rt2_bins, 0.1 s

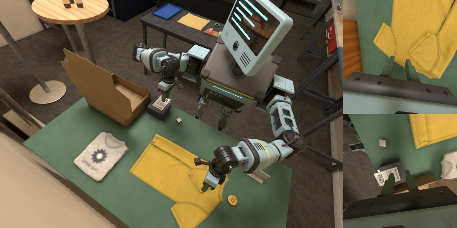R 354 -297 210, 14 3 -99, 99 -10 14, 30. L 666 80 147, 30 1 -95, -95 10 -30, 30. Base. Camera 912 -56 900, -56 -19 -81, -45 89 10

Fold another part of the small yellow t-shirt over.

0 128 129 129 126 128 130 186 128 128 128 128 128 128 185 128 128 128
